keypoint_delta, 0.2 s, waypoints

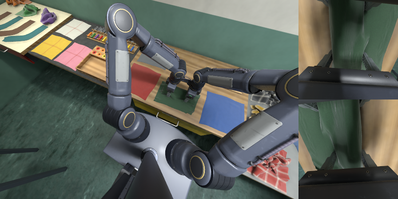R 260 628 303, 0 100 0, 44 0 90, 69. L 149 628 346, 0 100 0, -44 0 -90, 79. Base. Head 30 66. Camera 1464, 0 92 40, 100 0 0

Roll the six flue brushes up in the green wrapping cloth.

R501500503501501500501500500 L501501503499499496503499504 B500500500
